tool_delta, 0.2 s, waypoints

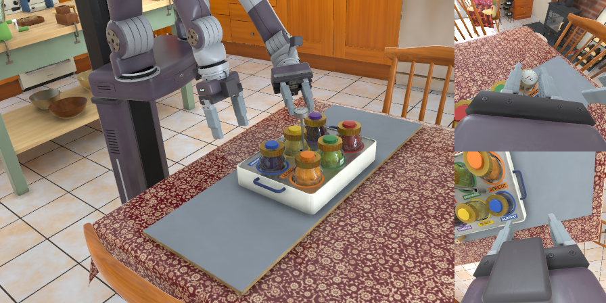R -37 456 947, 17 97 -17, -72 1 -69, 72. L 134 430 973, 10 41 -91, -99 3 -10, 36. Base. Camera 660, -5 48 88, 100 10 0

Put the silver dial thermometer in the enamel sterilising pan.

R501500501500500500500 L478502506500494498489 B500500500
